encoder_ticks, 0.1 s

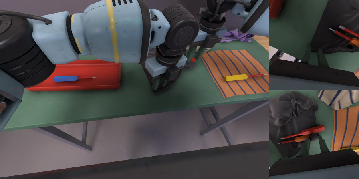R joints 130 49 -94 94 -85 91 -141, 557 -285 53, 0 0 -100, 11 -99 0, 30. L joints 127 -8 -92 77 95 -89 104, 457 -127 31, 0 1 -100, 32 -95 -1, 24. Torso joints 312. Base. Head -7 56. Camera 214 -8 380, 55 -7 -83, -12 -99 0
3529,2602,981,3118,1078,3085,444,30,3495,1954,999,2929,3123,1036,3237,24,312,0,0,2048,1969,2686

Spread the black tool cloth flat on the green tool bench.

3524,2604,980,3120,1074,3080,443,30,3490,1954,997,2930,3119,1040,3237,24,312,0,0,2048,1969,2686
